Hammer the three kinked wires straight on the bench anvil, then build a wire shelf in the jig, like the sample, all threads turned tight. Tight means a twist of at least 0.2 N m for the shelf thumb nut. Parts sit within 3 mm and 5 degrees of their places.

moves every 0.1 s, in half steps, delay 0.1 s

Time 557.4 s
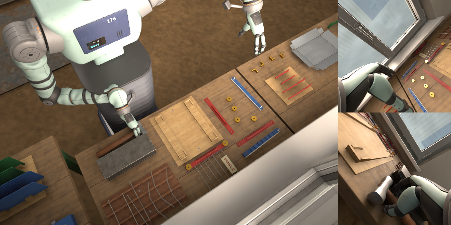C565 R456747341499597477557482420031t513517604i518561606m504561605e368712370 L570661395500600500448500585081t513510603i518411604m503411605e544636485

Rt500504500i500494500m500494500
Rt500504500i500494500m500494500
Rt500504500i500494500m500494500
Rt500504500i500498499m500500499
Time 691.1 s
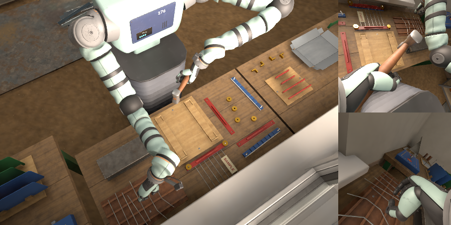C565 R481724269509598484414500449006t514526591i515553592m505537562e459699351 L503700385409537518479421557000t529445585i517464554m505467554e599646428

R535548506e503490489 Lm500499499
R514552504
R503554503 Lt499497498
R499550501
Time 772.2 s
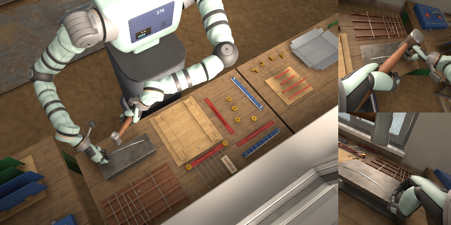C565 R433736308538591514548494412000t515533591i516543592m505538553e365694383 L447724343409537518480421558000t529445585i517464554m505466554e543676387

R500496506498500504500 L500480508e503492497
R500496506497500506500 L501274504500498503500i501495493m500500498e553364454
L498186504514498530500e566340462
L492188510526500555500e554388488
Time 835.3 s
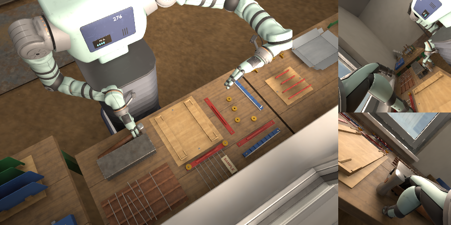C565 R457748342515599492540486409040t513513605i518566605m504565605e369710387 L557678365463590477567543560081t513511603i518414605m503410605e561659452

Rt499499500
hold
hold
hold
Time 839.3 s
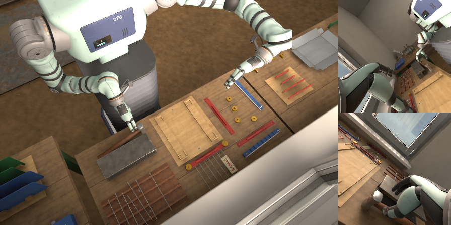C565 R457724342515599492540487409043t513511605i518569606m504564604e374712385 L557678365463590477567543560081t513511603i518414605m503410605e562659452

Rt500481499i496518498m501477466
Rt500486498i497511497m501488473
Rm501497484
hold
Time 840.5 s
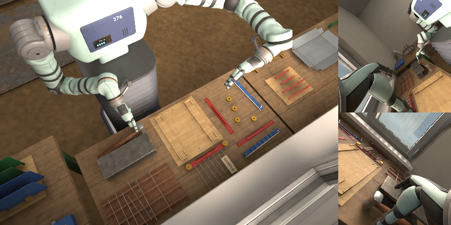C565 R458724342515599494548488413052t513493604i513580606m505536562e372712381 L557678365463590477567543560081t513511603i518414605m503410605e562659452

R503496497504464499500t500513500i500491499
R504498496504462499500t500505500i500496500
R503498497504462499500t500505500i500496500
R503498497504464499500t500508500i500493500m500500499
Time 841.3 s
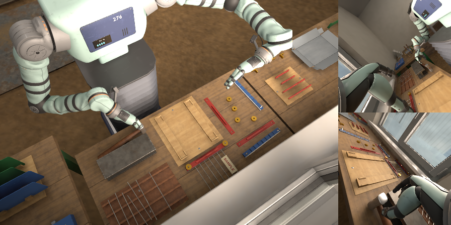C565 R460724341515599509587491452027t513511605i513565605m506536562e362705352 L557678365463590477567543560081t513511603i518414605m503410605e562659452

R503498497506464500500m499500500
R503498497504462499500
R503496497504462499500
R506496497504464499500
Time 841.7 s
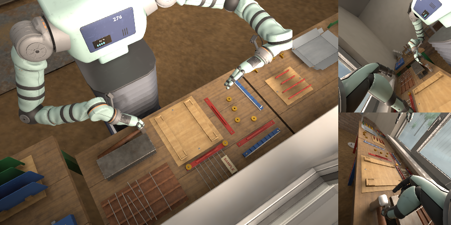C565 R461724341512598515597492475029t513510605i513568605m505536562e362700342 L557678365463590477567543560081t513511603i518414605m503410605e561659452

R506498497504464499500
R504498499504464499500
R504496499504462499500
R504498499504462502500
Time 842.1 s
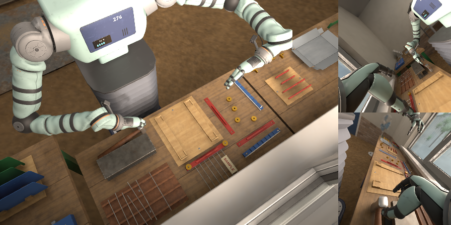C565 R463724340507598520600492503029t513510605i513568605m505536562e364693330 L557678365463590477567543560081t513511603i518414605m503410605e561659453

R504498496504464502500
R504496499504464499500e531488475
R504496499504462499500
R504498499504462499500
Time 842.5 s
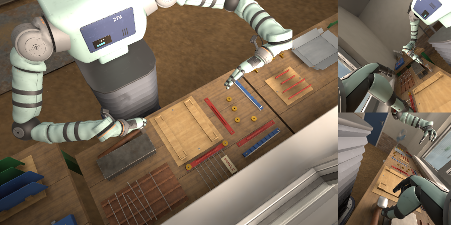C565 R464724340500597525594491534029t513510605i513568605m505536562e372688321 L557678365463590477567543560081t513511603i518414605m503410605e562659453

R504502499503464500500
R504506499503468500500
R503520500503478500500
R500530500501490501500
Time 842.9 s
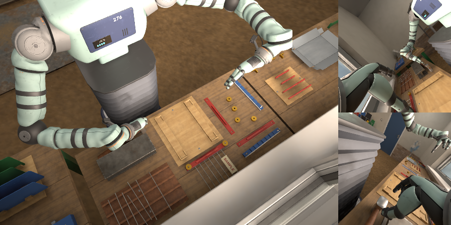C565 R465726339493596527582490557029t513510605i513568605m505536562e379687318 L557678365463590477567543560081t513511603i518414605m503410605e561659453

R499518501500496500500
R496504501
hold
hold
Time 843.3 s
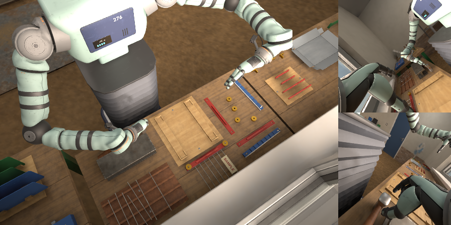C565 R465730339492596527580490559029t513510605i513568605m505536562e379688319 L557677365463590477567543560081t513511603i518414605m503410605e562659453

hold
R498504504
R497512508
R495514510
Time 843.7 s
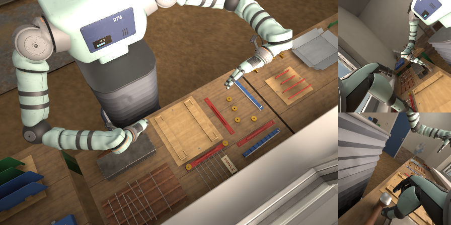C565 R465731340492596527580490559029t513510605i513568605m505536562e379689320 L557678365463590477567543560081t513511603i518414605m503410605e561659453

R495514510
R495512510
R497512508
hold
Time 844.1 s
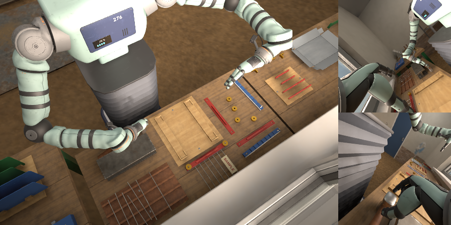C565 R465734342492596527580490559029t513510605i513568605m505536562e379690321 L557678365463590477567543560081t513511603i518414605m503410605e561659453

hold
hold
Rt500505500i500495500
hold
Rt500505500i500495500
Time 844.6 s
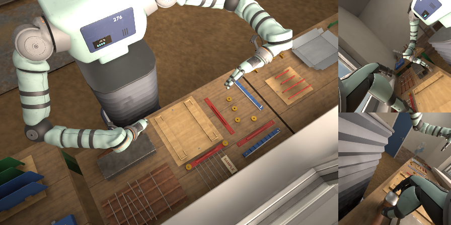C565 R465735342492596527580490559026t513512605i513566605m505536562e379691322 L557678365463590477567543560081t513511603i518414605m503410605e562659453

Rt500504500i500495500
Rt500504500i500495500
Rt500504500i500495500
Rt500504500i500495500
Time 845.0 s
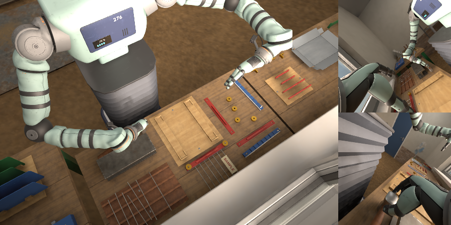C565 R465735342492596527580490559017t513518605i513559605m505536562e379691322 L557678365463590477567543560081t513511603i518414605m503410605e562659453

Rt499505500i499495500
Rt499500500i499497500
Rt500506498i500494498
Rt501513497i502488496m500500498
Rt502519495i503483494m500500497
Rt502518495
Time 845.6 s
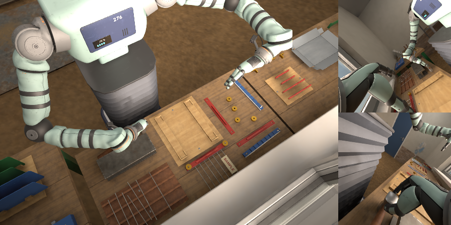C565 R465735342492596527580490559013t513520604i513555605m505536560e379691322 L557678365463590477567543560081t513511603i518414605m503410605e562659453

Rm500500497
hold
Rm500500497
hold
Ri502483495m500500497
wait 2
Rm500501498
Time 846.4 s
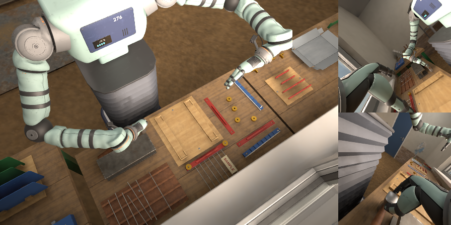C565 R465735342492596527580490559013t513521604i512556605m505536555e379691322 L557678365463590477567543560081t513511603i518414605m503410605e561659453

R494498505499500499500
R489496515494500497500
R486496521493502495500
R486496521493502495500
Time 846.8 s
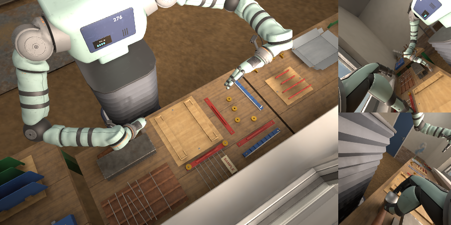C565 R463735344494597524580490559013t513521604i512555605m505537553e377691323 L557678365463590477567543560081t513511603i518414605m503410605e561659453

R485496522492500494500
R485498522489500494500e478512520
R485498522489502494500
R485500522488502492500
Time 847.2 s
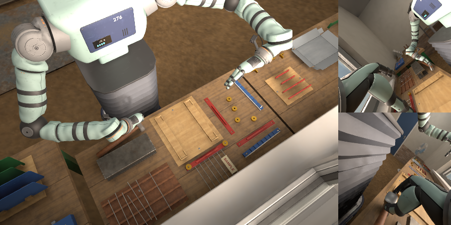C565 R461735349499599516580491559013t512521604i512555605m505537553e371694327 L557678365463590477567543560081t513511603i518414605m503410605e561659453

R483502520488502492500
R485504519486500494500
R486508521486500494500
R486512521486502494500
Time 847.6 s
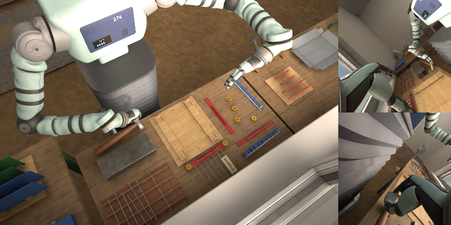C565 R458736353504600507580492560013t513521604i512555605m505537553e367695331 L557677365463590477567543560081t513511603i518414605m503410605e561659453

R489514515486502494500
R494516508486500494500
R497520503483500494500
R500520500482500492500
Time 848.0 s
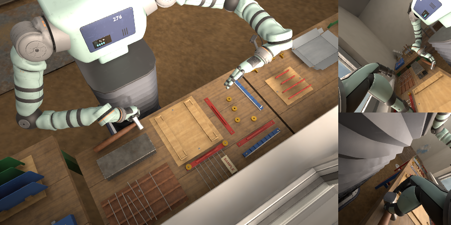C565 R457740355509599496580495559013t514521604i512555605m505537553e363698337 L557678365463590477567543560081t513511603i518414605m503410605e562659452

R502520496483500494500t499517495i503483494
R505516493486500496500
R506514492487500495500
R505514490489500497500
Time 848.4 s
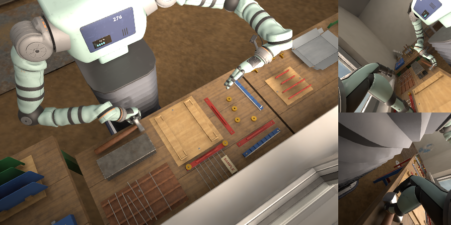C565 R458745353514597483580499560013t514521604i513555605m505537553e362700342 L557678365463590477567543560081t513511603i518414605m503410605e562659452

R503510494492500497500
R500504497496500498500
hold
hold
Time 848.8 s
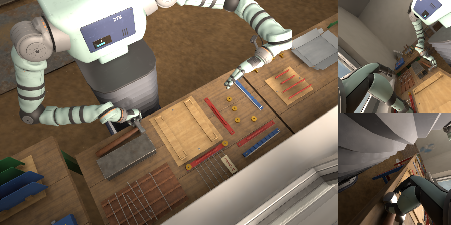C565 R459746352515597479580500560013t513521604i513555605m505537553e362701343 L557678365463590477567543560081t513511603i518414605m503410605e562659452

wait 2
Rt499509498i501491498
Rt500501500i500499500
Rt500499500i500501500
R499496501t500499500i500501500
Rt500498500i500502500
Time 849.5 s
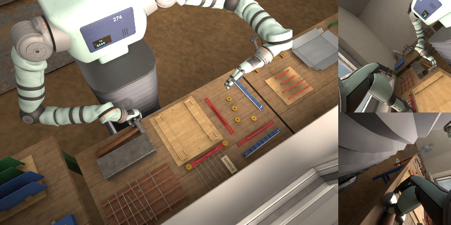C565 R459746352515597479580500560016t513519605i512557606m505537553e362701343 L557678365463590477567543560081t513511603i518414605m503410605e562659452

Rt500498500i500502500
Rt500492500i500509500m500499503
Ri500509500m500500505
Rt499495500m500500505
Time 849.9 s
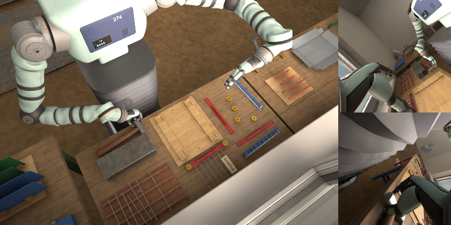C565 R459746352515597479580500560021t513516605i512561606m505537554e362701343 L557678365463590477567543560081t513511603i518414605m503410605e562659452

Rm500500505
Rm500500505
hold
R497488500
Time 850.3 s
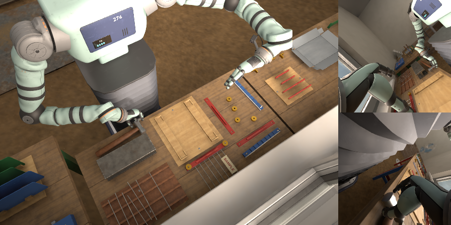C565 R459746352515597479580500560029t512511605i512568606m505537561e362701343 L557678365463590477567543560081t513511603i518414605m503410605e562659452

R497468500
R499446501
R500430500e506492483
R497430500e508492482
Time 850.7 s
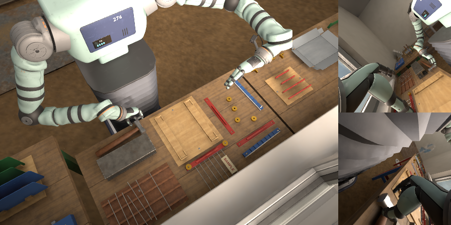C565 R459738352515597479580500560029t512511605i512568606m505537562e363700340 L557678365463590477567543560081t513511603i518414605m503410605e561659452

R499444501e508490479
R499464501e508494482
R497484500
hold
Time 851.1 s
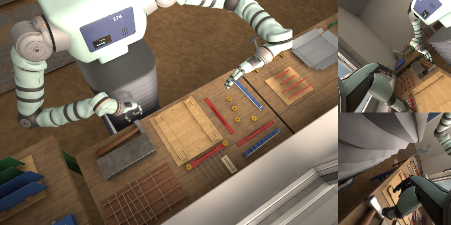C565 R459728352515597479580500560029t512511605i512568606m505537562e364698337 L557678365463590477567543560081t513511603i518414605m503410605e562659452

hold
R499498501
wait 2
R499474501
R499448501
